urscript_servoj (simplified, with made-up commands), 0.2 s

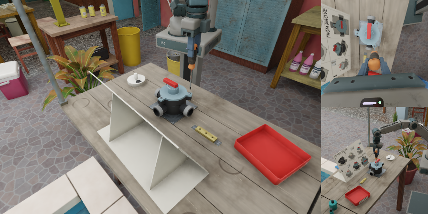R joints -32 42 2 61 -1 77 126, 591 341 283, -1 0 -100, -100 5 1, 30. Torso joints 593. Camera 1201 613 581, -63 -44 -65, -55 83 -3
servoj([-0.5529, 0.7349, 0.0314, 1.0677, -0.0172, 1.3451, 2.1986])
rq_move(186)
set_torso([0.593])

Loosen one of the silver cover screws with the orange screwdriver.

servoj([-0.5759, 0.7399, -0.0100, 1.0898, 0.0037, 1.3196, 2.3606])
rq_move(208)
